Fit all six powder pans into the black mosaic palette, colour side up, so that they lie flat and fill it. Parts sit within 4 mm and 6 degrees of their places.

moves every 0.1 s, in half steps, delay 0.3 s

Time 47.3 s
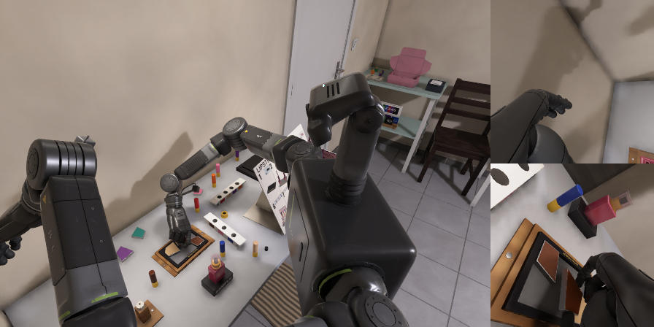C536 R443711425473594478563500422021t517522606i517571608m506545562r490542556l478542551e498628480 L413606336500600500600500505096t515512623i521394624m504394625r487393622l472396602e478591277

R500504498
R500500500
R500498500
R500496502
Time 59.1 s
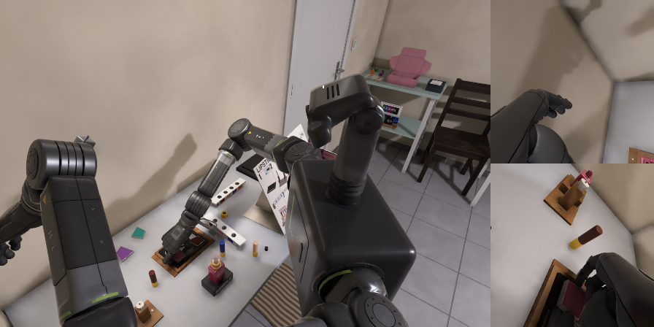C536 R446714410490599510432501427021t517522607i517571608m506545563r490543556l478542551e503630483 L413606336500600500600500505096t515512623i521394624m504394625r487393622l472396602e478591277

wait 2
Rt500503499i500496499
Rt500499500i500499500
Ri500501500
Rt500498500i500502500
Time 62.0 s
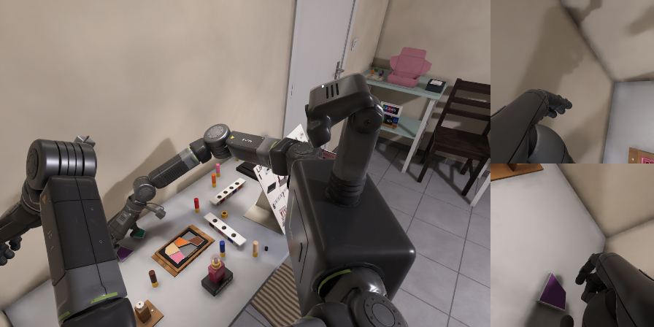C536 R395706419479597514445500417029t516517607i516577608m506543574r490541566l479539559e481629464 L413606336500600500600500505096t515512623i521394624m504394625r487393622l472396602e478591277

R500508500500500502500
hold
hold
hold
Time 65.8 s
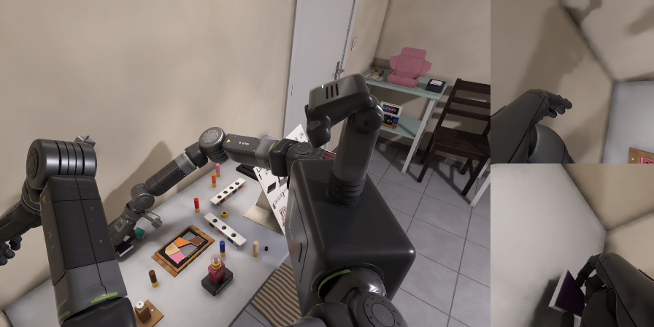C536 R396707417480596517434500425022t517521606i517572607m506544563r490542557l478542551e479623462 L413606336500600500600500505096t515512623i521394624m504394625r487393622l472396602e478591277

R558480502500550498500
R566486503498558500500
R570490504498564500500
R572494503500568500500
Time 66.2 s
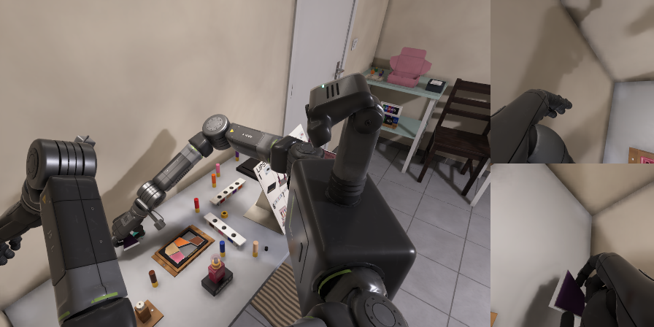C536 R406701417487597522415500448022t517521606i517572607m506545563r490543556l478542551e484619469 L413606336500600500600500505096t515512623i521394624m504394625r487393622l472396602e478591277

R572496503500568498500e497512495
R570498504500568498500e489510486
R570500504502568498500e486514482
R575502505502566498500t499506498e486518480
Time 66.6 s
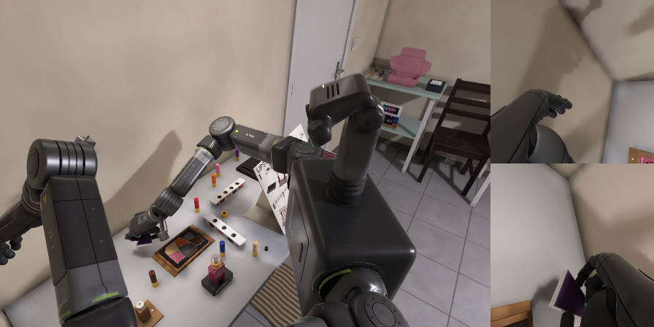C536 R421700419498597524400499492022t517521606i517572607m506545563r490543556l478542551e486623471 L413606336500600500600500505096t515512623i521394624m504394625r487393622l472396602e478591277

R577502505502566498500e485518479
R580504504502566498500
R582508501502564498500
R575518499502554498500
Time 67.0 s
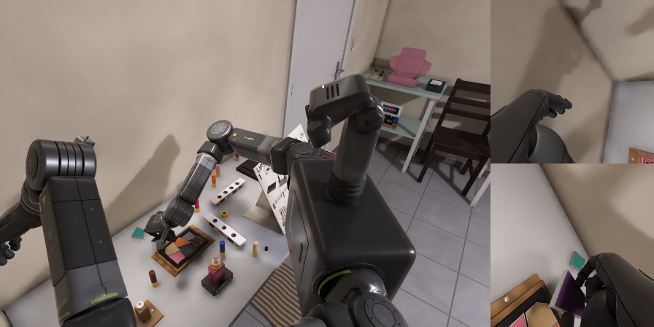C536 R436700420509597522408500539022t517521606i517572607m506545563r490543556l478542551e484626468 L413606336500600500600500505096t515512623i521394624m504394625r487393622l472396602e478591277

R563528497501544496500
R547536498501532496500
R526536499502520498500
R514530497502512500500e493512487
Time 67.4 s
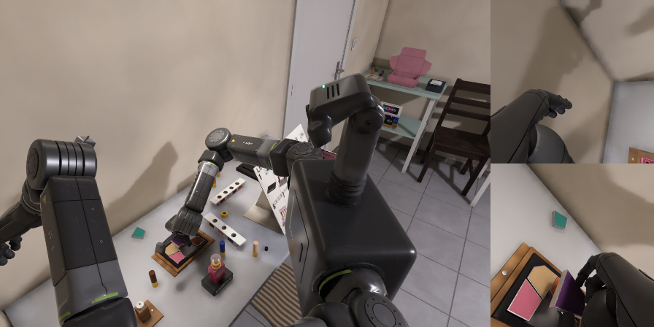C536 R451704420517597517430500572022t516521606i517572607m506545563r490543556l478542551e484633465 L413606336500600500600500505096t515512623i521394624m504394625r487393622l472396602e478591277

R506522499e496510491
R504514499e499506496
hold
hold
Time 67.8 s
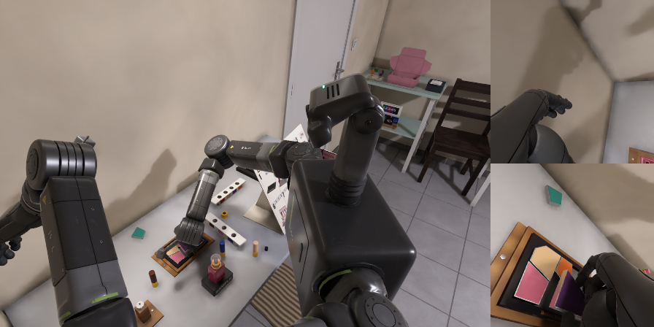C536 R455710420520597516438499579022t516521606i517572607m506545563r490543556l478542551e483637463 L413606336500600500600500505096t515512623i521394624m504394625r487393622l472396602e478591277

hold
R500504498500500498500
R500508498
R502510498
R502506498
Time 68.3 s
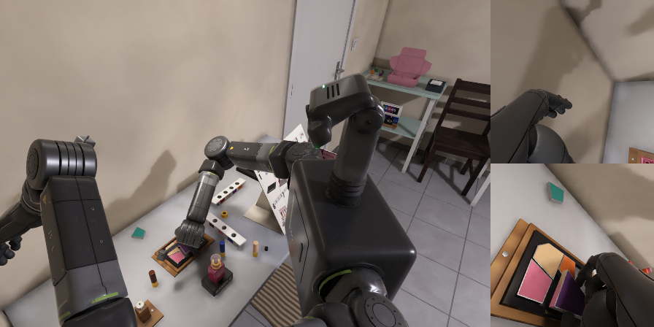C536 R455711421520597516438499579022t516521606i517572607m506545563r490543556l478542551e483637463 L413606336500600500600500505096t515512623i521394624m504394625r487393622l472396602e478591277

R502502500
R500500500
R500498502500498500500
R498498502
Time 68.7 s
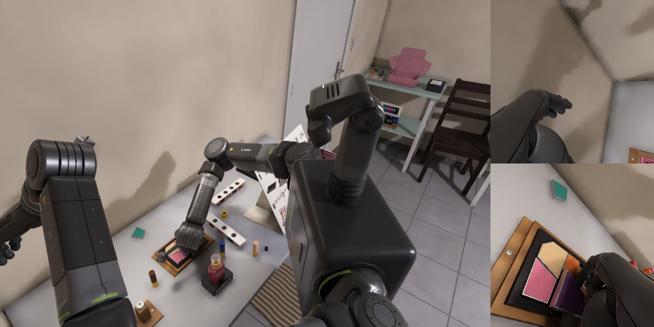C536 R455714420521596516438500579022t516521606i517572607m506545563r490543556l478542551e483638462 L413606336500600500600500505096t515512623i521394624m504394625r487393622l472396602e478591277

hold
hold
hold
hold
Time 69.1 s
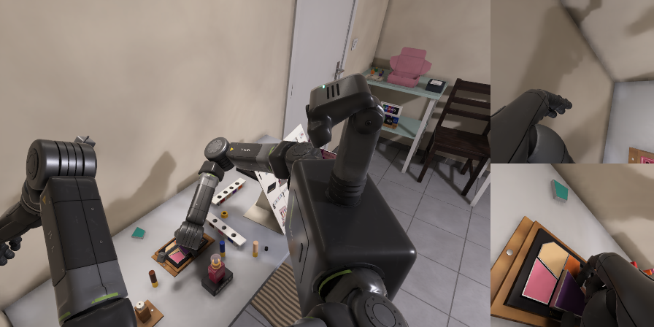C536 R454714421521596516438500578022t516521606i517572607m506545563r490543556l478542551e483638462 L413606336500600500600500505096t515512623i521394624m504394625r487393622l472396602e478591277

R502496500
R502496500500498500500
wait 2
Rt500504499i501495499
Rt500501500i500498500
Rt500499500i500501500
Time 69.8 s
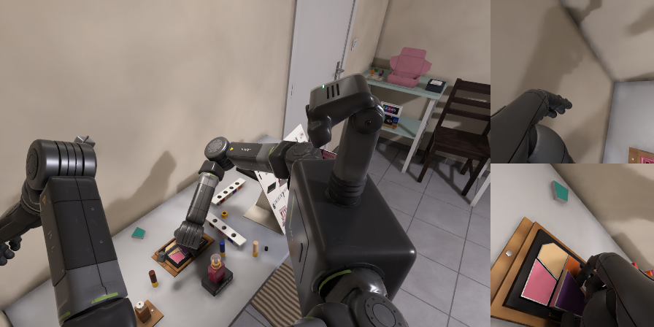C536 R454714421521596517437500578022t516521606i517572607m506545563r490543556l478542551e483638463 L413606336500600500600500505096t515512623i521394624m504394625r487393622l472396602e478591277

Rt500498500
Ri500501500
hold
hold
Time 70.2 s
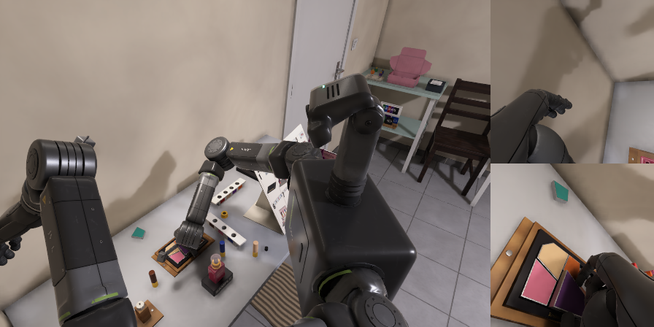C536 R454714421521596517437500578024t516520607i517573608m506545563r490543556l478542551e483638463 L413606336500600500600500505096t515512623i521394624m504394625r487393622l472396602e478591277

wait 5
R502500500
hold
hold
R500484500t499498500i499503500
R498468500t499496501i499506500m500499504r500500503l501498502
R487450505500494502500m500498507r500499504l501498503
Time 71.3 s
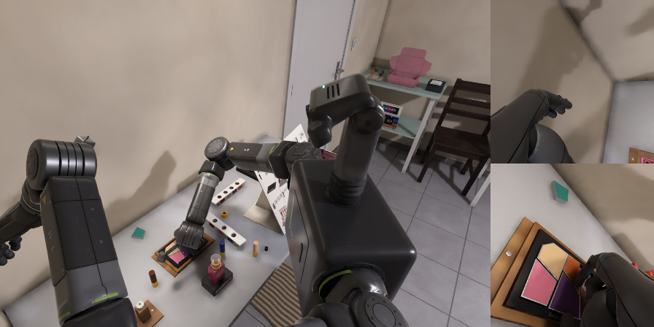C536 R454714421520596517437500578025t516519607i517573607m506545563r490543556l478542551e483638463 L413606336500600500600500505096t515512623i521394624m504394625r487393622l472396602e478591277

R473444510500488500500t500498500i500502500m500498507r500498507l501498506
R451454518500478500500m500500506
R430472525500468500500m500501505r500500503l500499503e504462518
R415490532500460500500r500500502l500500502e506468517
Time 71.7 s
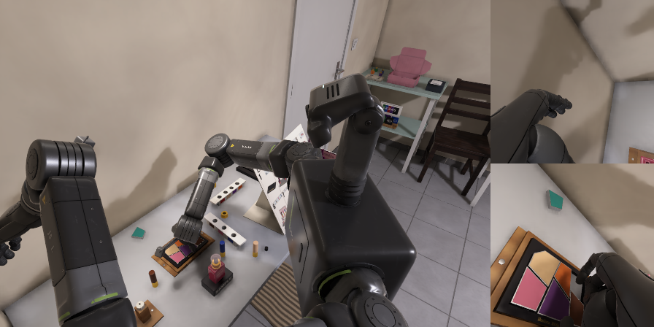C536 R451705422519597517434500575030t516515607i516579608m506543569r490541560l479540554e484633465 L413606336500600500600500505096t515512623i521394624m504394625r487393622l472396602e478591277

R407498534500454502500r500500502l500500502e510476518
R405502534500450502500e512482518
R405500536500448502500r500500502e509482514
R405502536498450502500r500499501
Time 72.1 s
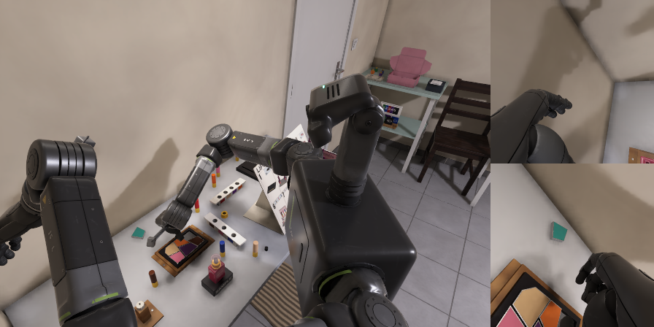C536 R434702429515596522416500554030t516515607i516578608m506543574r490541564l479539558e485627469 L413606336500600500600500505096t515512623i521394624m504394625r487393622l472396602e478591277

R409504535498454502500
R419508531500464502500
R433516524500474502500
R456526513498482500500
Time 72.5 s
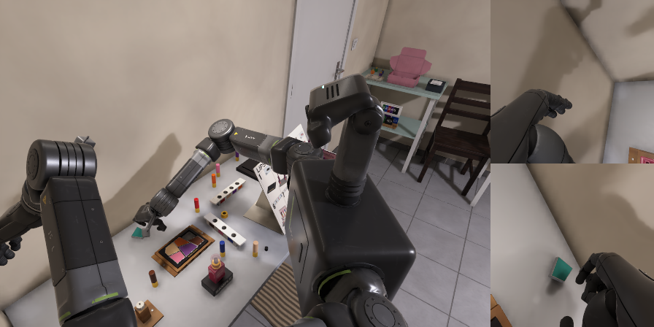C536 R413703436506597525402500522030t516515607i516578608m506544574r490540566l479539559e486624471 L413606336500600500600500505096t515512623i521394624m504394625r487393622l472396602e478591277

R477530507498490500500
R492526502500496502500
R500518500
R502508498
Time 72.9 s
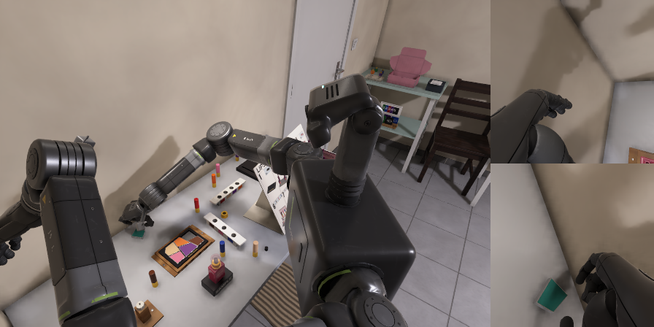C536 R402708440503597525400501507030t516515607i516578608m506544574r490540566l479539559e484627468 L413606336500600500600500505096t515512623i521394624m504394625r487393622l472396602e478591277

hold
hold
R501510496
R499520496
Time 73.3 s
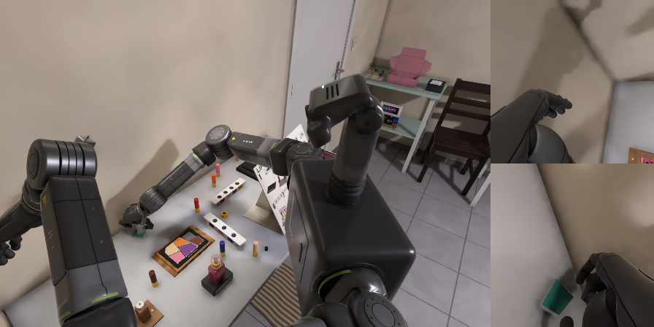C536 R402711441502597526400500507030t516515607i516578608m506544574r490540566l479539559e484629467 L413606336500600500600500505096t515512623i521394624m504394625r487393622l472396602e478591277

R499526496e491510486
R502524498
R504520497
R502514500
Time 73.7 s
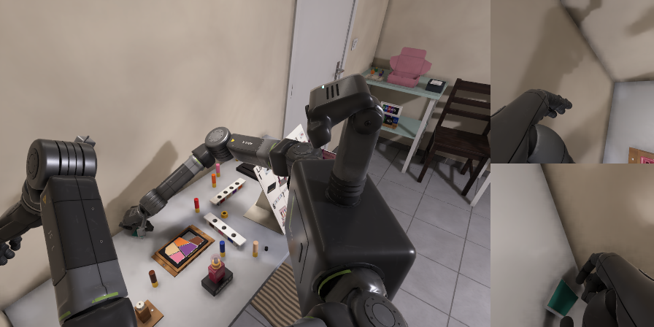C536 R401715440502597526400500507030t516515607i516578608m506544574r490540566l479539559e483630466 L413606336500600500600500505096t515512623i521394624m504394625r487393622l472396602e478591277

hold
hold
hold
hold
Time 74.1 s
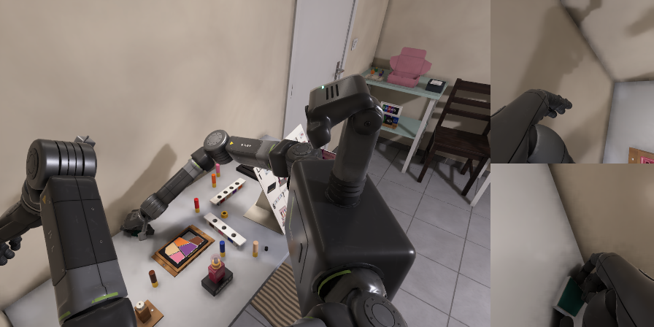C536 R401719440502597526400500507030t516515607i516578608m506544574r490540566l479539559e483632464 L413606336500600500600500505096t515512623i521394624m504394625r487393622l472396602e478591277

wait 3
Rt501505499i501495500
hold
Ri500495500
Rt500501500i500499500
R504496497t500502500i500497499r500500499
Rt500504499i501495498m500500497r500500497l500500498
